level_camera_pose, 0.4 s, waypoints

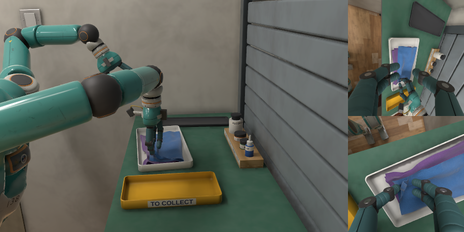R -78 428 996, -1 99 10, 21 -9 97, 24, tips 0 -21 146, 12 20 147, -12 20 147. L -180 279 1196, 54 84 -9, 84 -53 12, 26, tips 0 22 145, 12 -21 147, -12 -21 147. Base. Camera 477, -1 31 95, 100 3 0
R480607499499599510521491597024t500500500i500500500m500500500 L455570549554584491584447512026t500500500i500500500m500500500 B500500500

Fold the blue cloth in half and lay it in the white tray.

R480609499499599510521490597023t500503500i500498500m500498500
